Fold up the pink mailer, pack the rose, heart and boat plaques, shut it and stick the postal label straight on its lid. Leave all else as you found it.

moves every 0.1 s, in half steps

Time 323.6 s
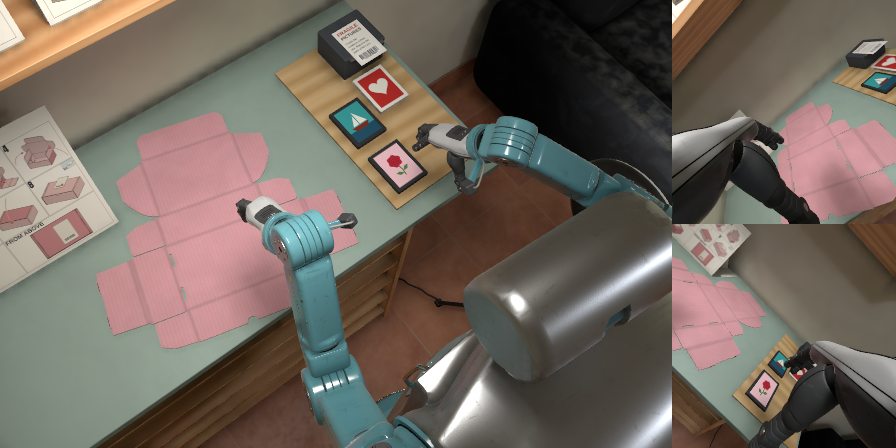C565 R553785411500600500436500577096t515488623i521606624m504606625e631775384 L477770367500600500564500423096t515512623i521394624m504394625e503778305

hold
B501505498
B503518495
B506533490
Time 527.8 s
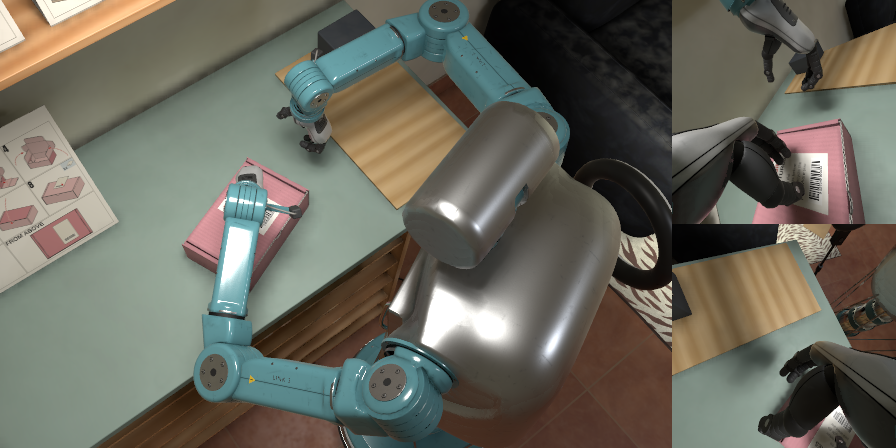C565 R484808446445574538566567466062t515508624i521585626m504585625e554756467 L465817407500600499516499401038t515479624i521427626m504427625e461783313

hold
hold
R503498503t500499500i500501500m500502500 L495486495t500501500i500499500m500499500
R504496507t500498500i500502500 L486472482t500503500i500497500m500497500
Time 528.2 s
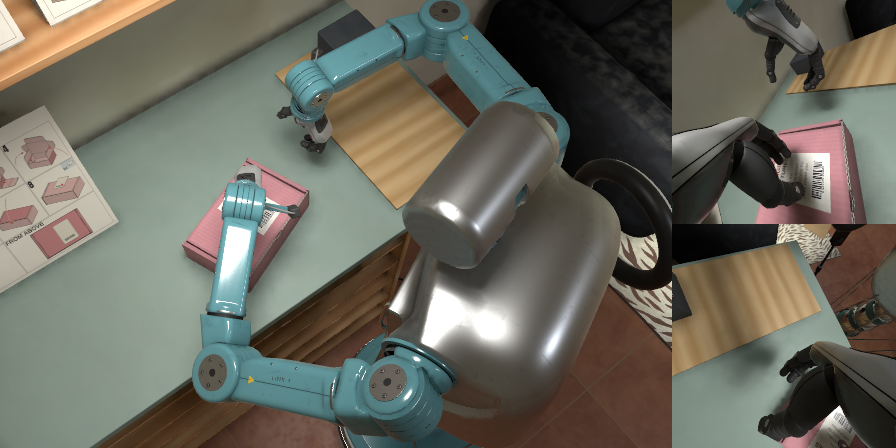C565 R485808447445574538566567466063t515508624i521586626m504586625e554756467 L464814406500600500516500401038t515480624i521427626m504426625e461783312

R504494509m500502500 L470472457500502500500t500505500i500495500m500496500e480480458
R504494507t500498500i500502500m500502500 L455482436500504500500t500503500i500497500m500498500
R504494507 L445486426500506500500t500506500i500494499m500494500
R504494507t500498500i500502500m500502500 L446486424500506500500t500502500i500498500m500498500
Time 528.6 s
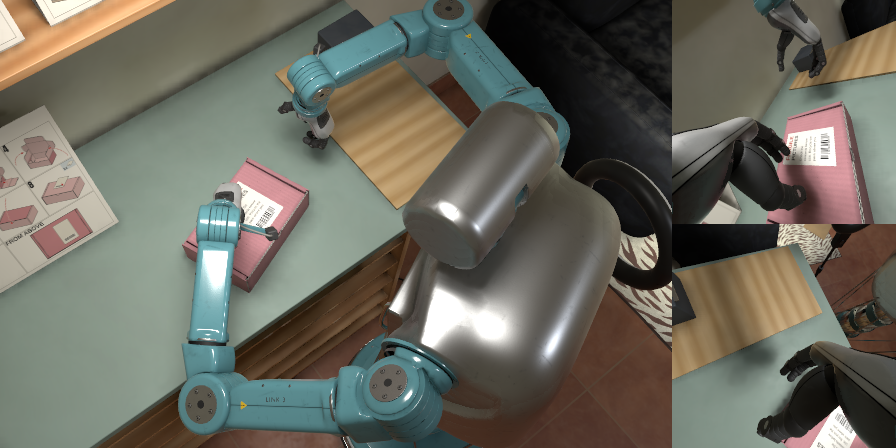C565 R485807449445574538566567466067t515506624i521588626m504588625e555755468 L454810392500600500513500401049t515485624i521421625m504421625e457779300

R506494508 L446486424500504500500t500507500i500493500m500493500
R506494508t500498500i500502500m500502500 L446486424498504499500t500502500i500498500m500498500
R504494507 L446486424499504498500t500507500i500494500m500493500
R504496509t500498500i500502500m500502500 L447486426501506498500t500502500i500499500m500498500
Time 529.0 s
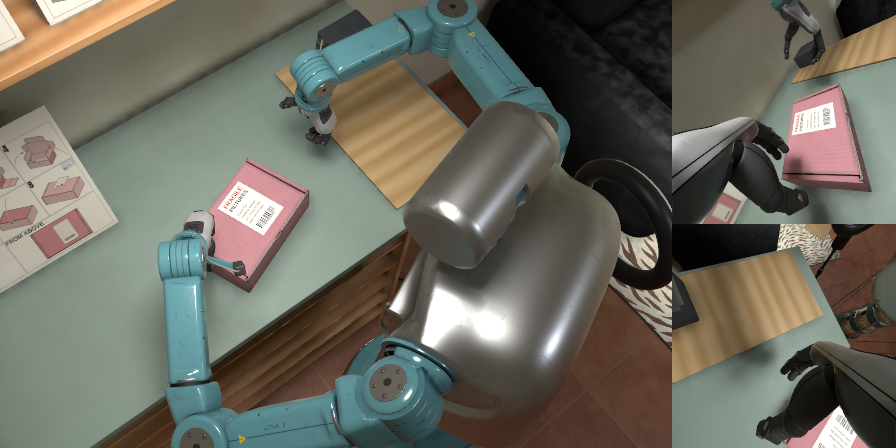C565 R487805450444574538566567466071t515504624i521590626m504590625e557754468 L443807376500600500509500400060t515490624i521416626m504415625e456776285

R506496510 L456490439500504500500t500507500i500493500m500494500
R504494507 L467492454t500507500i500493500m500493500
R503496505 L483496477498502499500m500494500
L494498492
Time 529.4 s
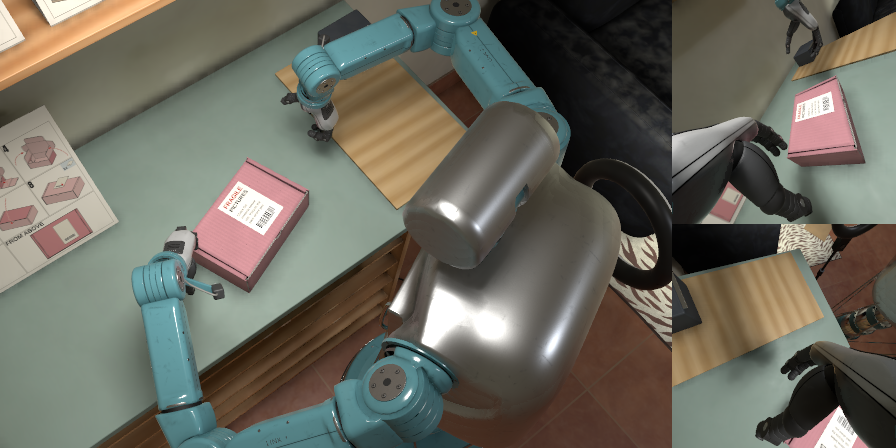C565 R487804452445574538566567466073t515503624i521591626m504591625e558754469 L437805367501600500507500400074t515497624i522409626m504409625e457773277

hold
hold
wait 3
R502500499
hold
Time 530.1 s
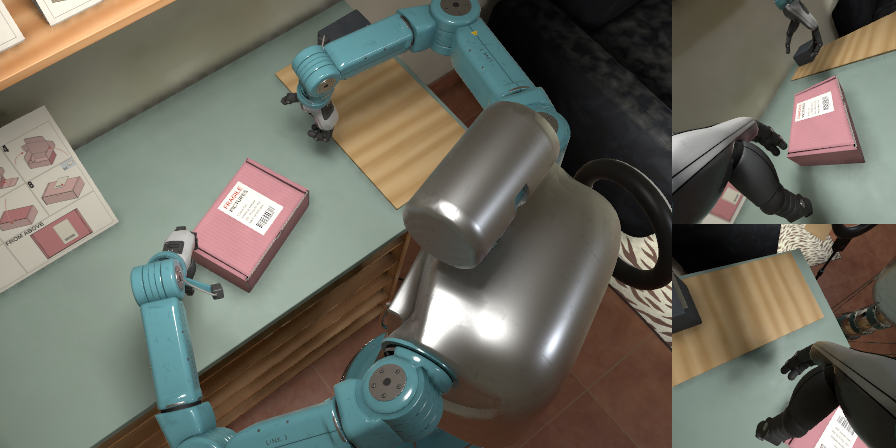C565 R488804452445574538566567466073t515503624i521591626m504591625e558754469 L437805367500600499507499400074t515498624i522409626m504408625e457773277

hold
hold
hold
hold
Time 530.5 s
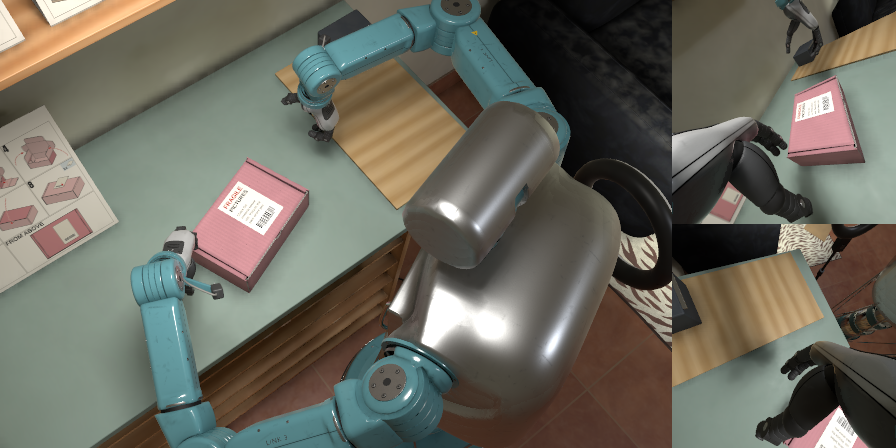C565 R488804451445574538566567466073t515503624i521591626m504591625e558754469 L437805367500600499507499400074t515498624i522409626m504408625e457773277

hold
hold
hold
hold
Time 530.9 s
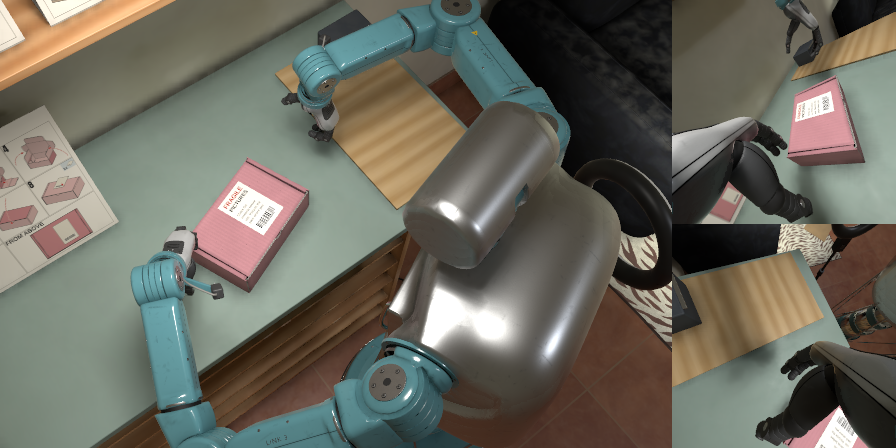C565 R488804451445574538566567466073t515503624i521591626m504591625e558754469 L437805367500600499507499400074t515498624i522409626m504408625e457773277

done
